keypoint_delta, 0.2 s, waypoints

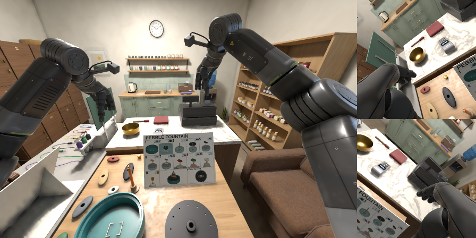R 102 108 526, 0 100 0, -17 0 98, 96, tips 15 -12 123, 21 106 124, 4 106 125, -13 107 122, -28 104 102. L -286 183 445, 0 100 0, 17 0 -98, 96, tips 15 12 123, 21 -106 124, 4 -106 125, -13 -107 122, -28 -104 102. Base. Head -10 25. Camera 650, 0 43 90, 100 0 0

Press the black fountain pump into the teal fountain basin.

R502499501500501500499501500 L502500499500499500500499500 B566475452
